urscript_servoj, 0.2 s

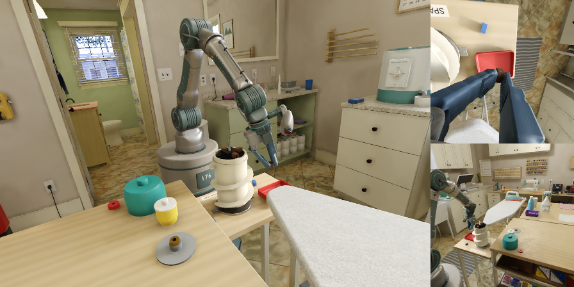R joints 8 22 113 25 40 8, 552 -3 135, 16 25 -95, 53 79 30, 12. Torso joints 70. Camera 947 -611 481, -71 62 -34, 68 73 -9
servoj([0.1351, 0.3815, 1.9666, 0.4309, 0.7030, 0.1330])
rq_move(222)
set_torso([0.070])

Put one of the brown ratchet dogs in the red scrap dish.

servoj([0.0955, 0.4887, 1.9460, 0.5086, 0.6738, -0.0991])
rq_move(234)
